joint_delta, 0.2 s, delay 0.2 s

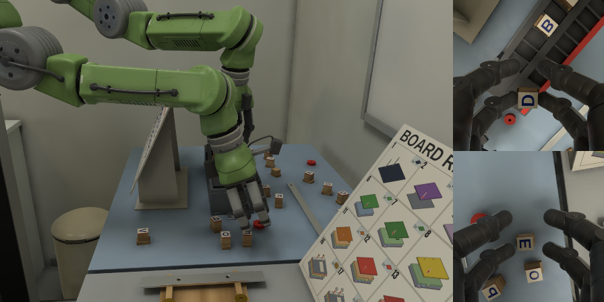R joints 8 -18 49 56 158 78 -112, 535 -267 65, 36 -6 -93, -14 -99 1, 28, tips 18 -22 146, 18 22 146, -18 22 146, -18 -22 146. L joints -35 25 27 41 39 -125 -65, 502 -76 141, -6 14 -99, 81 59 4, 14, tips 18 15 147, 18 -15 146, -18 -17 147, -18 16 147. Torso joints 829. Base. Camera 405 -883 434, 11 93 -36, 99 -11 2

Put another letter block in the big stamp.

R500499487500524472492501t500500500i500500500m500500500r500500500 L537357565631471382305500t500500500i500500500m500505499r500495499 B500500500
